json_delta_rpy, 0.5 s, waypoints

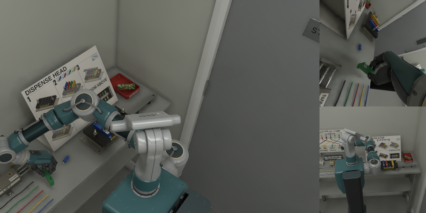R 488 -2 84, -28 3 -96, -29 -95 5, 10, tips 16 34 124, 24 59 125, 7 59 125, -10 42 56, -22 41 51. Base. Camera -190 478 1331, 31 -61 -73, -82 -56 12

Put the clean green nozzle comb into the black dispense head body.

{"arm": {"position": {"x": -3.7, "y": -25.3, "z": 25.6}, "rotation": {"roll": -0.2, "pitch": 0.3, "yaw": 17.9}, "grip": 0.00, "thumb": {"thumb_x": 2.6, "thumb_y": 26.9, "thumb_z": -11.5}, "index": {"index_x": -2.3, "index_y": -12.9, "index_z": -4.7}, "middle": {"middle_x": -1.2, "middle_y": -13.5, "middle_z": -6.2}, "ring": {"ring_x": -0.1, "ring_y": -0.2, "ring_z": 0.1}, "little": {"little_x": 0.3, "little_y": 0.0, "little_z": 0.0}}, "base": {"forward": 0.1, "left": -0.1, "turn_left": 0.0}}
